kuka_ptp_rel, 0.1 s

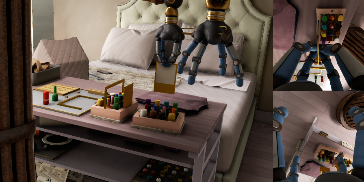R joints 103 71 -107 127 65 -89 -62, 414 -502 326, 0 0 -100, 0 100 0, 195, tips 0 -110 179, 109 0 179, 0 109 179, -109 0 179. L joints 2 70 -91 71 71 -83 139, 677 -158 281, 0 1 -100, -36 -93 -1, 2, tips 0 9 178, 13 -2 178, 2 -12 178, -10 0 178. Torso joints 616. Base. Camera -594 -1002 553, 76 60 -26, 63 -77 6

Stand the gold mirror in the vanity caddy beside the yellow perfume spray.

R: PTP_REL {A1 0.04, A2 -0.04, A3 -0.08, A4 -0.06, A5 -0.07, A6 0.07, A7 -0.07}
L: PTP_REL {A1 -0.54, A2 -1.20, A3 -0.44, A4 -1.64, A5 -0.70, A6 1.51, A7 -0.57}
L: GRIP(0.0)
